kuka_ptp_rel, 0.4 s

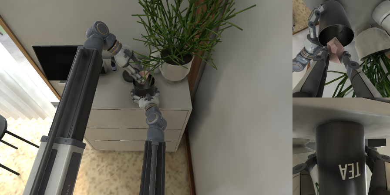R joints -41 83 258 55 -22 -149, 672 473 777, 47 82 -34, -87 50 1, 98, tips 0 -59 146, 12 57 147, -12 57 147. L joints 40 102 273 42 -100 169, 672 479 911, 41 -51 -75, 89 41 21, 34, tips 0 11 155, 12 -42 157, -12 -38 158. Torso joints 439. Camera 324 67 1454, 39 44 -81, 73 -69 -2

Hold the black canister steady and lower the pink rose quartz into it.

R: PTP_REL {A1 0.01, A2 -0.02, A3 -0.8, A4 0.03, A5 0.00, A6 -0.05}
R: GRIP(83.3)
L: PTP_REL {A1 -2.92, A2 -2.51, A3 0.4, A4 -7.19, A5 2.35, A6 0.04}
L: GRIP(19.0)
